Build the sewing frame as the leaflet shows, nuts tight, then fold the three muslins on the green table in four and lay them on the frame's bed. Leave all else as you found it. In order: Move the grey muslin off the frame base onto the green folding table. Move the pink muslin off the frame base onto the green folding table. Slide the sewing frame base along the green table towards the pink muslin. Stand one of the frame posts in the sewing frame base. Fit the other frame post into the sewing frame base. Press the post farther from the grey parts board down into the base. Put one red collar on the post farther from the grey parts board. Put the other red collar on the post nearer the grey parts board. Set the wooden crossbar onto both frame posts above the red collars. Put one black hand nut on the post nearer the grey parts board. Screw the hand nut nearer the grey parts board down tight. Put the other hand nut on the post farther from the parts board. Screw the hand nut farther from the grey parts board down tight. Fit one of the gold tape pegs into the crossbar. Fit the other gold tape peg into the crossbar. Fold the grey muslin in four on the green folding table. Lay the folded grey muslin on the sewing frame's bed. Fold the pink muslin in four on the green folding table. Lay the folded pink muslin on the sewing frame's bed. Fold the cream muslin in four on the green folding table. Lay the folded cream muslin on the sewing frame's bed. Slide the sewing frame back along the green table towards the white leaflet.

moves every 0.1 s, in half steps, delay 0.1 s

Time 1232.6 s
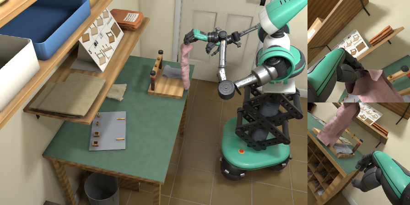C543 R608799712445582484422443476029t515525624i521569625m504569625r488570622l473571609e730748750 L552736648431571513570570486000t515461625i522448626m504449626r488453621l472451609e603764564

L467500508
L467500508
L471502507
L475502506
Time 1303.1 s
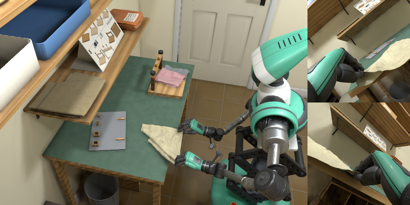C543 R541818538417551522451414512000t516539625i523549625m504547626r488547622l472549609e659808578 L532809477432567529562574474000t514462625i521449626m504453626r487453622l472451609e609739398

R509486505497498496500
R509488505497496496500
R509488507e508500515
R509488509500498498500e505500519 Li499504499
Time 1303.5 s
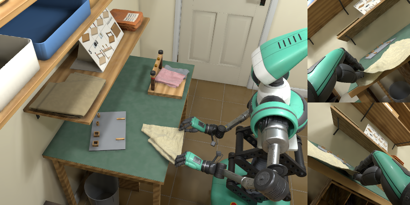C543 R542815538418553520448416513000t516539625i523549625m504547626r488547622l472549609e662808579 L532808477432567529562574474000t514462625i521449626m504453626r487453622l472451609e609739398

R509488509500498498500
R507490509499496496500
R508490511
R508492513500498498500
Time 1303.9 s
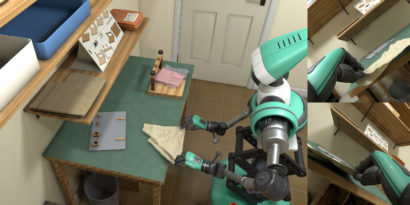C543 R544813540419555518446417512000t516539625i523549625m505547626r488547622l472549609e663807583 L532808477432567529562574474000t514462625i521449626m504453626r487453622l472451609e609739398

R508494515500498498500
R506494513500498498500
R506494511500498498500
R503496508500498498500
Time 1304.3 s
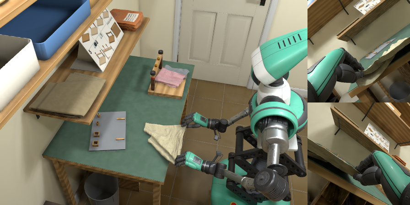C543 R546812543419557516445418511000t516539625i523549625m504547626r488547622l472549609e666807585 L532808477432567529562574474000t515462625i521449626m504453626r487453622l472451609e609739398

hold
R500500502
hold
hold
Lt500494498m500502499
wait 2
R501498504 Li500504499
R501500506
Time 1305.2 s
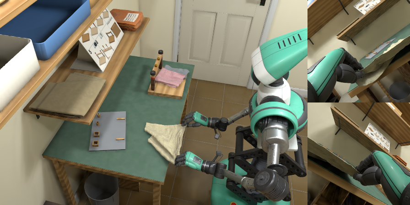C543 R546812543420557516444418511000t516539625i523549625m504547626r488547622l472549609e666807586 L532808477432567529562574474000t515462625i521449626m503452626r487453622l472451609e609739398

R503500508
R503500508 Lt499494499
R502500510
R502500510
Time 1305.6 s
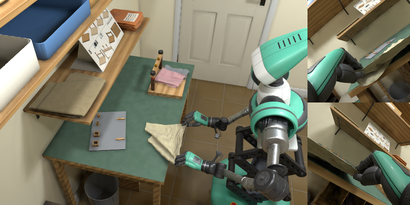C543 R547812544419557515444418511000t516539625i523549625m504547626r488547622l472549609e667807587 L532808477432567529562574474000t516462625i521449626m503452626r487453622l472451609e609739398

R502500510
R504500510
R502500510
R501500508
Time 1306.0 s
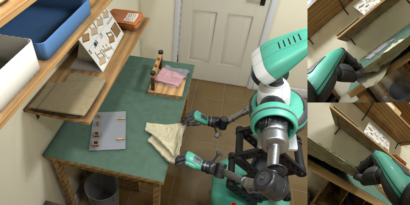C543 R547812546419557515444418511000t516539625i523549625m504547626r488547622l472549609e667806588 L532808477432567529562574474000t517462626i521449626m503453626r487453622l472451609e609740398

hold
R501500506
hold
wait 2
R498492500 L495494497
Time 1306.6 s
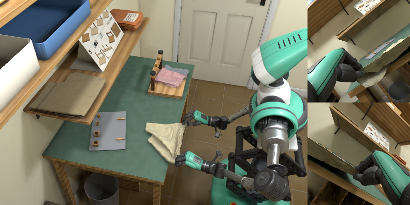C543 R547812546420557515444418511000t516540625i523549625m504547626r488547622l472549609e668806588 L532808477432567530562574474000t517462626i522449626m503453626r487453622l472451609e609740398

R493486495500500498500t501522491 L492486499t499490497i499506498m501502499
R488476488 L486476502498500498500t500483494i499509497m501503498
R485470484499498496500 L483470505497500496500t501477490i498513495m501505497
R483462480499498496500 L479462507497500496500t501476490
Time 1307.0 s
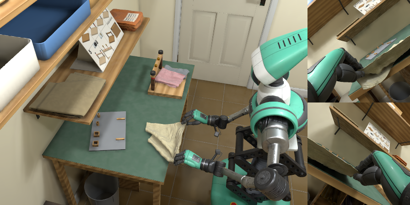C543 R545809545420558515443419511000t516540625i523549625m504547626r488547622l472549609e667807587 L530805477432568529562574473000t517461626i522449626m504453626r487453622l472451609e609738398

R481456481499498494500e466502491 L477458510499500496500
R480452487499498494500e455500507 L473454510499500496500i499514495
R479454497499496494500e457498513 L473456510497502496500
R478454503499496494500e458496515 L473458508
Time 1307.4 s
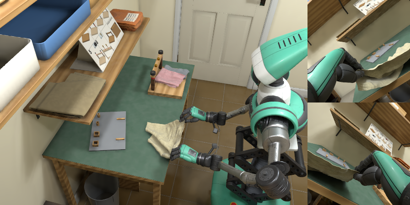C543 R541800541423562514439421511000t516540625i523549625m504547626r488547622l472549609e660807585 L525797479434570528565571473000t516460625i520448626m504453625r487453622l472451609e609734398

R477452506499496494500e450494520 L471456507498502498500
R475452508499496494500e450494516 L469458507499500496500
R473452510499498494500e453494507 L469458507499500496500
R471452511499498494500e447488512 L469458509498502498500
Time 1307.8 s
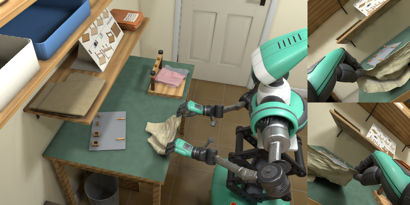C543 R536791543425565511435424510000t516540625i523549625m504547626r488547622l472549609e651806588 L519789481436572528566569471000t517459625i519448626m504453625r487453622l472451609e609731398

R471452509499496494500e441482521 L469458509498502498500
R469454509499496494500e442480519 L469460509499502496500
R469454511499498494500e440476518 L469460509499502496500
R467456509499498494500e438472520 L467460509
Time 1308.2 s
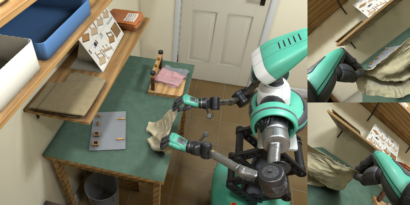C543 R530781545428569509432427509000t516540625i523549625m504547626r488547622l472549609e639803591 L513780483439574528567567469000t517459625i519448626m504453625r487453622l472451609e609732398

R467458509499498494500e444474515 L467460509
R467458509499498494500e452476503 L465462510498500498500
R467460509e451472508 L465462508
R465460510499500496500e448464514 L465462510
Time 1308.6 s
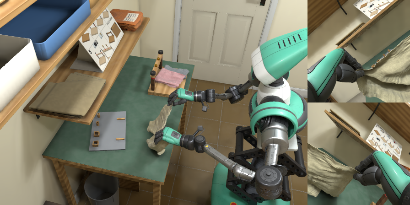C543 R523773547431572508429430509000t516540625i523549625m504547626r488547622l472549609e628798594 L506772484440575528568566469000t517459625i519448626m504453625r487453622l472451609e607736399

R463462510499500496500e449464512 L465464510
R463462510499500496500e451460512 L463464510
R463464510499500496500e452458516 L463466510500500498500
R461464510499500496500e455458511 L461464510
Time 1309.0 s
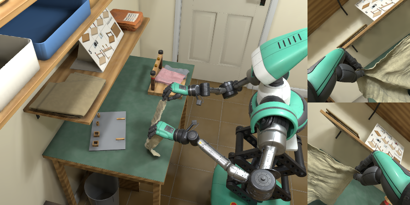C543 R516765549433574508427433509000t516540625i523549625m504547626r488547622l472549609e617791596 L498765486440575528568566468000t517459625i519448626m504453625r487453622l472451609e602744402

R461466510499500496500e459458510 L463466510
R465470510499500496500e464456514 L467470507498500500500
R469474509499500496500e471464511 L471476507
R477480508 L479482505
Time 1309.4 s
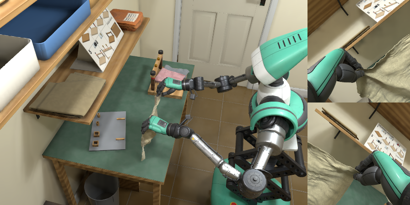C543 R508759551435576508425435509000t516540625i523550625m504547626r488547622l472549609e609782599 L491759488441576528569565467000t517459625i519448626m504453625r487453622l472451609e596749406

R485486504 L485486504500498498500
R492492501
L498496500500500500500
hold
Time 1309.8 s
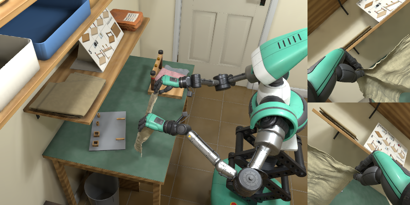C543 R505757552436576508424435510000t516540625i523550625m504547626r488547622l472549609e606778599 L488757489442577527570564468000t517459625i519448626m504453625r487453622l472451609e592751408

hold
hold
hold
hold
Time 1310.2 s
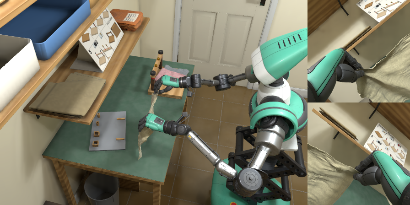C543 R505757551436576508424435510000t516540625i523550625m504547626r488547622l472549609e606778599 L488757489442577527569564467000t517459625i519448626m504453625r487453622l472451609e592751408

hold
hold
hold
hold
